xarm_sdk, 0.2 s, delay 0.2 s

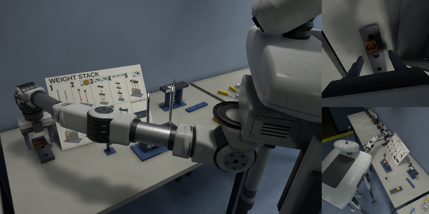R 944 -102 39, 1 0 -100, -65 -76 0, 72. Base. Camera 329 540 652, 18 -85 -49, -97 -22 4
arm.set_servo_cartesian([944.4, -101.5, 39.1, -179.7, -0.4, -40.3])
arm.set_gripper_position(556)
base.move(0.0, 0.0, 0.0)

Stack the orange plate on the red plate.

arm.set_servo_cartesian([944.3, -101.1, 15.1, -179.4, -0.7, -40.8])
arm.set_gripper_position(247)
base.move(0.1, 0.0, 0.0)
